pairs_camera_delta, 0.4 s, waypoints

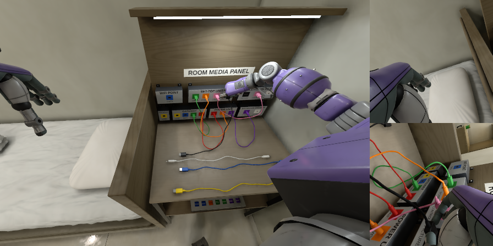R 230 -142 664, 0 12 99, -100 10 -1, 6, tips 18 33 107, 18 63 108, 6 45 62, -10 44 55. L -320 -24 285, 0 70 72, 45 64 -62, 96, tips 15 12 123, 21 -106 124, 4 -106 125, -13 -107 122. Base. Head -27 46. Camera 1375, 0 -70 -72

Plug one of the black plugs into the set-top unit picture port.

R: position x=+2 y=-4 z=+6 rotation rx=+0.0 ry=+0.3 rz=-0.4 grip=-6 thumb thumb_x=+1 thumb_y=+26 thumb_z=-18 index index_x=+7 index_y=-30 index_z=-22 middle middle_x=+0 middle_y=+0 middle_z=+0 ring ring_x=+0 ring_y=+0 ring_z=+0 | L: position x=+0 y=-1 z=+1 rotation rx=-0.1 ry=+0.0 rz=+0.0 | base forward=+0 left=+0 turn_left=+0.0
